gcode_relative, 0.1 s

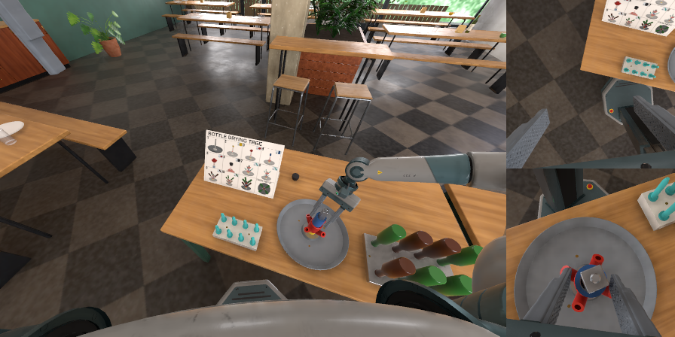R 398 -302 151, -26 31 -91, 78 62 -1, 58. L 448 357 723, 0 0 -100, 0 -100 0, 128. Base. Camera 131 -6 822, 64 -5 -77, -7 -100 0

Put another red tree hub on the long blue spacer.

T1 G91 G1 X0.4 Y-0.9 Z2.7
